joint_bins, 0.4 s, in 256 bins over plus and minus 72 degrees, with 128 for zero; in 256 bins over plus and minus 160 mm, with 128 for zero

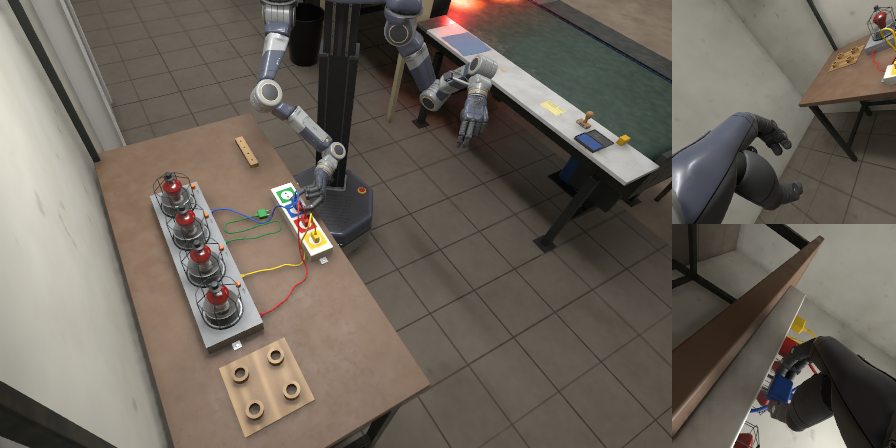R joints -2 57 -115 57 -12 -86 39, 602 -81 70, 56 -82 -15, 82 57 -4, 29, tips 15 25 124, 23 69 125, 6 69 125, -10 43 56, -22 41 51. L joints 80 40 -35 107 62 -86 -24, 452 429 277, 34 -5 -94, -93 14 -34, 42, tips 15 -18 125, 24 -75 125, 6 -75 125, -10 -40 66, -21 -39 60. Torso joints 626. Base. Camera 1517 52 1117, -63 0 -78, -7 100 6

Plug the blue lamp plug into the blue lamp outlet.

126 125 128 122 127 130 131 39 128 128 128 128 128 128 128 128 128 128 128 128 128 128 128 128 128 128 128 128 128 128 112 128 128 128 128 128 128 128 128 128 128 128 128 128 128 128 128 128 128 128
